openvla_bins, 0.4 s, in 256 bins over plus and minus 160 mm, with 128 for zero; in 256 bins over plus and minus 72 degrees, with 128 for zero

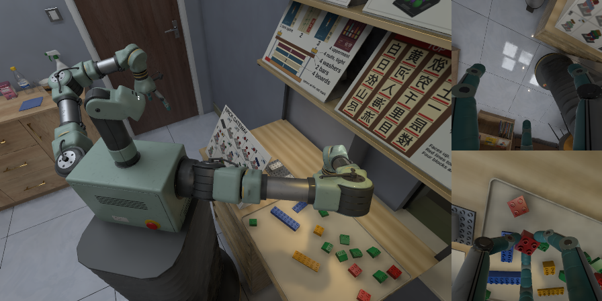R 407 191 1021, 7 71 70, 28 66 -70, 28, tips 0 -19 145, 20 11 146, -21 11 146. L -342 -202 1116, 8 71 70, 98 9 -19, 142, tips 0 82 147, 71 -41 147, -71 -41 147. Base. Camera 944, -8 -71 -70

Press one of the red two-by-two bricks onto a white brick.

79 82 179 128 122 122 24 128 128 128 128 128 128 128 128 128 128 128 128 128 128 128 255 128 128 128 128 128 128 128 128 128 128 128 128
